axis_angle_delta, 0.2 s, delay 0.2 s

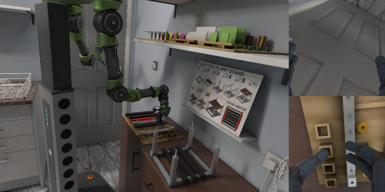R 448 -345 890, -6 2 -100, 33 95 0, 27, tips 0 -23 146, 12 22 147, -12 22 147. L 531 686 1110, 33 34 -88, -94 6 -33, 126, tips 0 75 145, 12 -74 147, -12 -74 147. Base. Camera -440 -1066 1471, 66 68 -32, 73 -67 8

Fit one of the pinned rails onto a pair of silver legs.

right position: 2.3 2.5 -2.2; rotation: -0.21 -0.98 0.02 3.7; gripper: 2.8; thumb: 0.0 0.0 0.0; index: 0.0 0.0 0.0; middle: 0.0 0.0 0.0
left position: 0.0 0.0 0.0; rotation: 0.83 -0.55 -0.13 0.1
base: 0.0 0.0 0.0
